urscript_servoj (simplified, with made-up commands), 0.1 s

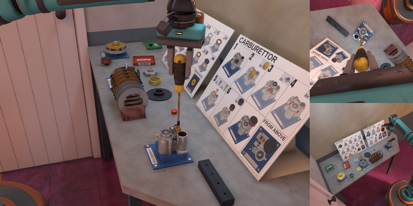R joints 12 10 75 0 94 -71, 742 -142 263, 1 0 -100, -86 52 -1, 33. Camera 527 -830 581, 18 85 -50, 98 -21 0
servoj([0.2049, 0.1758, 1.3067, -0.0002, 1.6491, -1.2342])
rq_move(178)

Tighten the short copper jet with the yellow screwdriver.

servoj([0.2068, 0.1753, 1.3060, 0.0038, 1.6522, -1.8379])
rq_move(201)
